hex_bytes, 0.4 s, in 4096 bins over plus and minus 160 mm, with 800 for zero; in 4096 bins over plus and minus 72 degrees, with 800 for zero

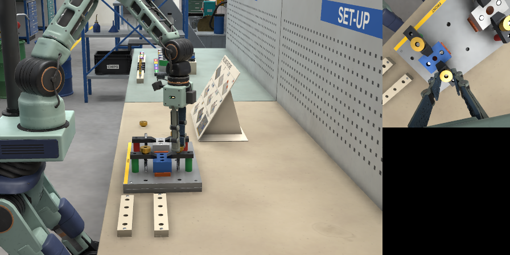R -33 507 1507, 0 100 0, 36 0 93, 30. Base. Camera 630, 0 29 96, 100 -1 0

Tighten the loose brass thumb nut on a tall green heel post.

7FE7FC80B7FE7FC4E2B3B800800800
